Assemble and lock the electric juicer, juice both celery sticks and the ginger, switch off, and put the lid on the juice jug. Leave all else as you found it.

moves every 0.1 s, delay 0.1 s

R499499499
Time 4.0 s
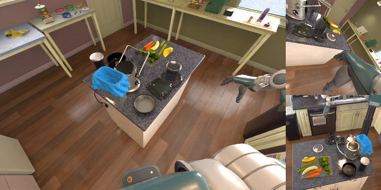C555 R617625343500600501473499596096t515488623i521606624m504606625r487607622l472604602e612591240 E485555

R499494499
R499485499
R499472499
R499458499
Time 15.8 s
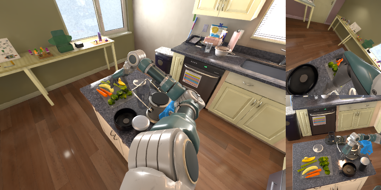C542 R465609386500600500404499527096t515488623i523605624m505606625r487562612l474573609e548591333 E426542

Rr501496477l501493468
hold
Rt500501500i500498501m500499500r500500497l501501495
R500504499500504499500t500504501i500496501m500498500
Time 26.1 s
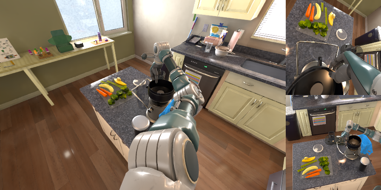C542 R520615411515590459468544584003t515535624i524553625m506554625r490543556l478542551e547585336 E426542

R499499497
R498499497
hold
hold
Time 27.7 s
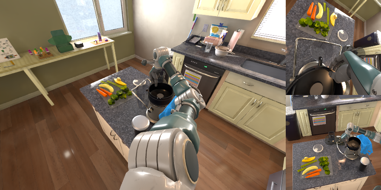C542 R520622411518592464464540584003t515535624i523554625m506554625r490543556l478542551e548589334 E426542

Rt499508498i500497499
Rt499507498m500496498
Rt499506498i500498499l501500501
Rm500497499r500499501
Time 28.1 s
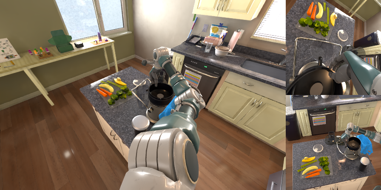C542 R520623411518591464464540584004t515534624i524553625m506554625r490543556l478542551e548589334 E426542

Rt499506499i499499500l501499502
Rr500499502
R499500498500500500500t500504499i500499500m500498499
Rt500502499m500499499r500500499l500501500
Rt500500499i500500499m500501500l500501499
Rt500499500i500502500
Rt500498500i500503500m500503500
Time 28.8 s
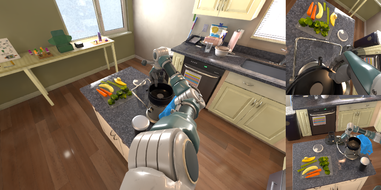C542 R520623411518591464464540584006t515533624i524554625m506554625r490542557l478542552e548589334 E426542

Rt500498500i500503500m500503500
Rt500495500i500507500m500508500r500500501l500499501
Rt500493500i500511500m500511501r500499504l500498504
Rt500496500l500500503
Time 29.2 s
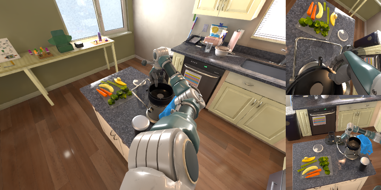C542 R520623411518591463464541584017t515529624i524560625m506560625r490542558l478541552e548589334 E426542

Rl500500503
Rr500500502l500500503
Rr500500502
Rt500501500r500500502
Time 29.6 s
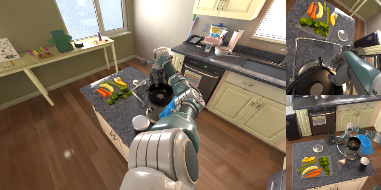C542 R520623411518591463464541584026t515526624i524567625m506567626r490541562l478540557e548589334 E426542

Rr500500502l501500501
Rr500500502
Rr500500502
Rl500499501
Rr500499501
Rr500499501
R500500499l501500501
hold
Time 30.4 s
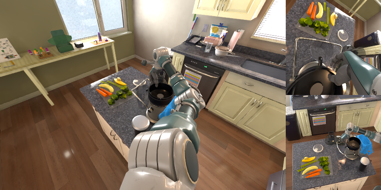C542 R520623411518591463464541584026t515526624i524567625m506567626r490540566l478539559e548589334 E426542

hold
hold
R499493498
R499484498
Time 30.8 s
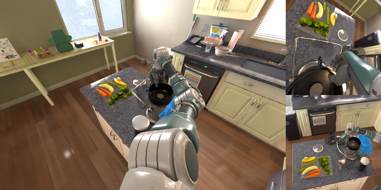C542 R520623411518591463464541584026t515526624i524567625m506567626r490540566l479539560e548589334 E426542

R500473498
R500467499
R500471499
R500480499
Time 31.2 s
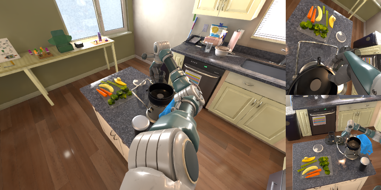C542 R520610412518592464464540584026t515526624i524567625m506567626r490540566l479539560e547585336 E426542

R500490498
hold
hold
hold
B499500501
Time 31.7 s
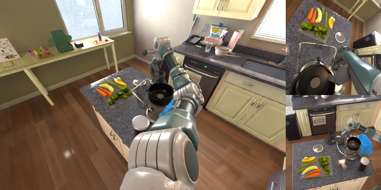C542 R520608411518591463464541584026t515526624i524567625m506567626r490540566l479539560e547584337 E426542

B497499502
B495498504
B492496506
B489495509
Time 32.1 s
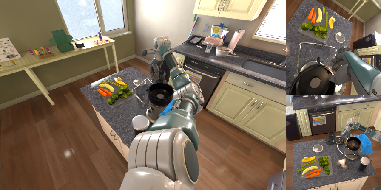C542 R520608411518591463464541584026t515526624i524567625m506567626r490540566l479539560e547584337 E426542

B485494512
B483493514
B480492516
B478490518
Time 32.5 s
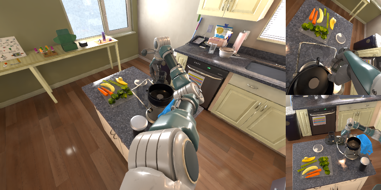C542 R520608412518591463464541584026t515526624i524567625m506567626r490540566l479539560e547584337 E426542

B475489520
B473488522
B470488524
B467486526
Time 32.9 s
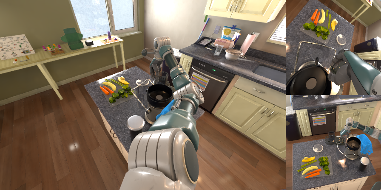C542 R520608411518591463464541584026t515526624i524567625m506567626r490540566l479539560e547584337 E426542

B465485528
B463483531
B461483533
B458482534
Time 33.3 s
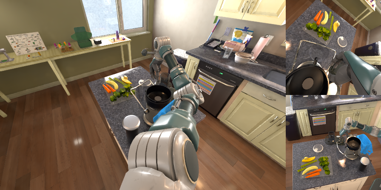C542 R520608412518591463464541584026t515526624i524567625m506567626r490540566l479539560e547584337 E426542

B456481535
B454479537
B452478539
B450478541
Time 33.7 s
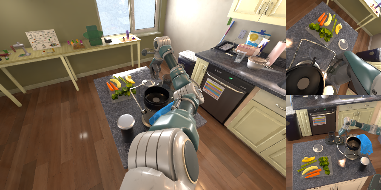C542 R520608412518591463464541584026t515526624i524567625m506567626r490540566l479539560e546584337 E426542

B448477542
B447476544
B446475545
B444474546
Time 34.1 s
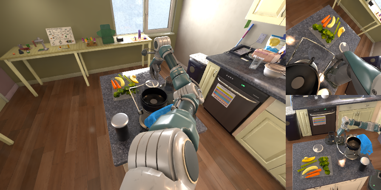C542 R520608412518591463464541584026t515526624i524567625m506567626r490540566l479539560e545584336 E426542

B442474547
B441473548
B440473549
B439472550
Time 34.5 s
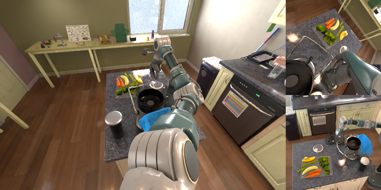C542 R520608412518591463464541584026t515526624i524567625m506567626r490540566l479539560e547584337 E426542

B439472551
B438471551
B437471552
B436471552
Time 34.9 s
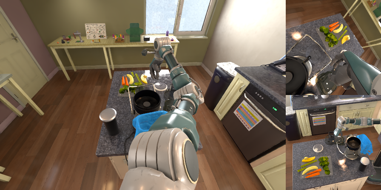C542 R520608412518591463464541584026t515526624i524567625m506567626r490540566l479539560e545584336 E426542

B436470553
B436470553
B435470553
B435470553
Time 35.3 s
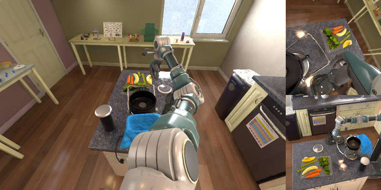C542 R520608412518591463464541584026t515526624i524567625m506567626r490540566l479539560e545584336 E426542

B435470553
B436470553
B436471552
B436471552
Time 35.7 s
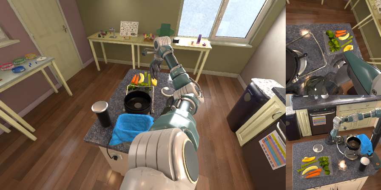C542 R520608412518591463464541584026t515526624i524567625m506567626r490540566l479539560e545584336 E426542

B437471552
B438471552
B438472551
B439472550
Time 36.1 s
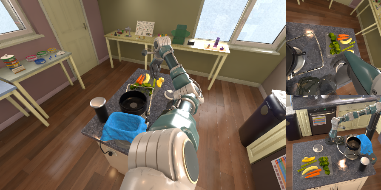C542 R520608412518591463464541584026t515526624i524567625m506567626r490540566l479539560e545584336 E426542

B440473549
B441473548
B442474547
B444474546
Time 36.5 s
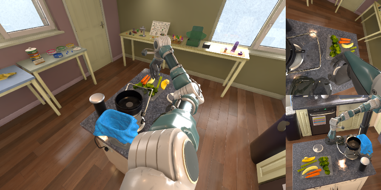C542 R520608412518591463464541584026t515526624i524567625m506567626r490540566l479539560e545584336 E426542

B446475545
B447476544
B449477542
B450478540
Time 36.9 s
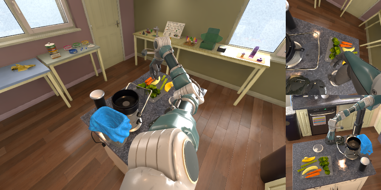C542 R520608411518591463464541584026t515526624i524567625m506567626r490540566l479539560e545584336 E426542

B452479539
B454480538
B456480536
B458481534
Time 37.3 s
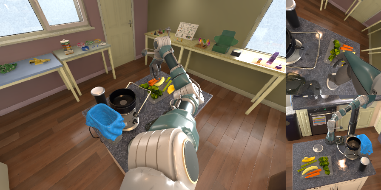C542 R520608411518591463464541584026t515526624i524567625m506567626r490540566l479539560e545584336 E426542

B460482532
B463484530
B465485529
B468486527
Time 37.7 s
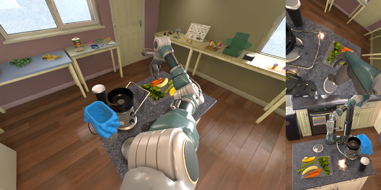C542 R520608411518591463464541584026t515526624i524567625m506567626r490540566l479539560e545584336 E426542

B470487525
B472488522
B475490520
B478491518
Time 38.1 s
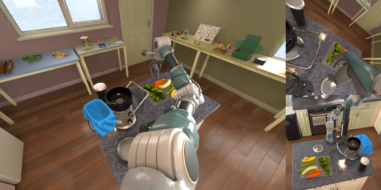C542 R520608411518591463464541584026t515526624i524567625m506567626r490540566l479539560e546584337 E426542

B481492516
B483493514
B486494511
B488495509
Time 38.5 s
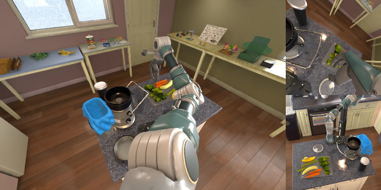C542 R520608411518591463464541584026t515526624i524567625m506567626r490540566l479539560e546584337 E426542

B491496507
B494498505
hold
hold
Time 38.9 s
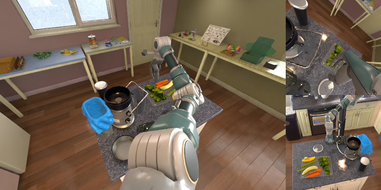C542 R520608411518591463464541584026t515526624i524567625m506567626r490540566l479539560e546584337 E426542

hold
hold
hold
hold
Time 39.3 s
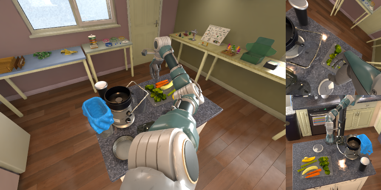C542 R520608411518591463464541584026t515526624i524567625m506567626r490540566l479539560e547584337 E426542

hold
hold
R500502481499493500500m500501500
R499506463499487499500t500499500i500501500
R499509453499483499500e521518478
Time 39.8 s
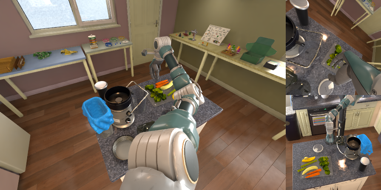C542 R520609407520591464458541581026t515526624i524567625m506568626r490540566l479539560e550588333 E426542

R497509452498482499500e524511477
R496512452498481499500e521511477
R493515453498481500500m500501500e519511477
R491516454497481500500e517510478
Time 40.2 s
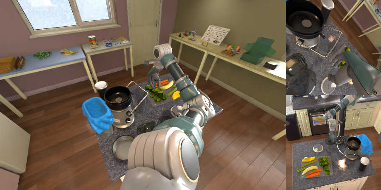C542 R519613390530590469442543569027t515526624i524568625m506568626r490540566l479539560e557593326 E426542

R490517455497481499500t500499500i500501500
R488518456498481499500
R485518457498481499500
R484518458499482498500
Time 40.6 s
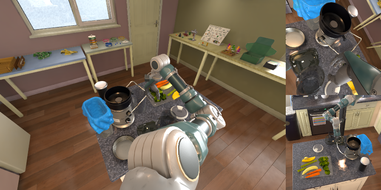C542 R516620372539589476426546550029t514525624i524569625m506569626r490540566l479539560e563598316 E426542

R483518460499482498500m500501500
R481517461498481499500t501499500
R480517462498481499500i500501500
R478517462499482499500t500499500
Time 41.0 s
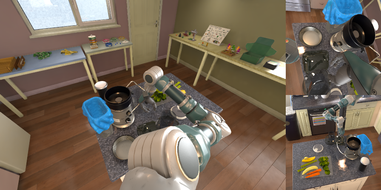C542 R509627356547587487417548527030t515525624i524569625m506570626r490540566l479539560e566601310 E426542

R476517463500482498500t500499500
R475517465500482498500
R473518467499482499500i500501500m500501500
R472517467499482499500
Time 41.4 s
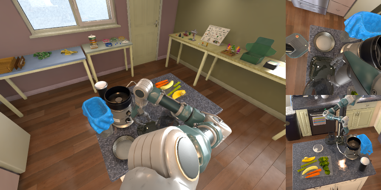C542 R500635341551586500414551504031t515523624i524570625m506570626r490540566l479539560e566602309 E426542

R470517468500482499500t500499500
R468516469500481498500
R467516470500481498500m500501500
R465516471500482499500
